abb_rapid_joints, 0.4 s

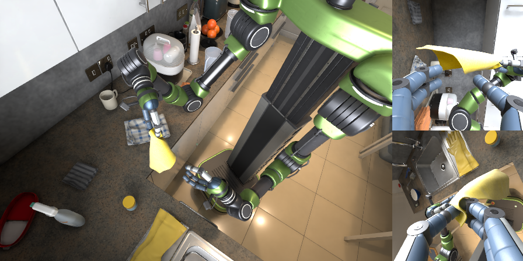R joints 5 34 113 83 -102 141, 562 -73 1333, 9 58 -81, 0 -81 -59, 0, tips 0 -4 145, 12 3 147, -12 4 147. L joints 7 -9 108 127 -71 80, 510 62 1201, 49 -87 -4, -6 -7 100, 46, tips 0 32 145, 12 -31 147, -12 -31 147. Torso joints 756. Base. Camera 678 267 1903, -35 -42 -84, -84 53 9
T_ROB_R: MoveAbsJ [5.0,33.8,112.9,83.0,-102.1,141.3], vmax, fine, tool0;
T_ROB_R: g_MoveTo 0.0;
T_ROB_R: Set_thumb [0.0,-3.7,144.9];
T_ROB_R: Set_index [11.5,3.2,146.5];
T_ROB_R: Set_middle [-11.5,4.1,147.1];
T_ROB_L: MoveAbsJ [7.4,-8.5,107.9,127.0,-70.5,80.2], vmax, fine, tool0;
T_ROB_L: g_MoveTo 46.2;
T_ROB_L: Set_thumb [0.0,32.1,145.4];
T_ROB_L: Set_index [11.5,-31.0,146.7];
T_ROB_L: Set_middle [-11.5,-31.3,146.9];
Set_torso [755.7];
Set_base [0.0,0.0,0.0];

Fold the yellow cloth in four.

T_ROB_R: Set_thumb [0.0,23.9,127.0];
T_ROB_R: Set_index [11.5,-19.6,133.1];
T_ROB_R: Set_middle [-11.5,-20.7,132.6];
T_ROB_L: g_MoveTo 46.3;
T_ROB_L: Set_thumb [0.0,32.2,145.4];
T_ROB_L: Set_index [11.5,-31.1,146.7];
T_ROB_L: Set_middle [-11.5,-31.4,146.9];
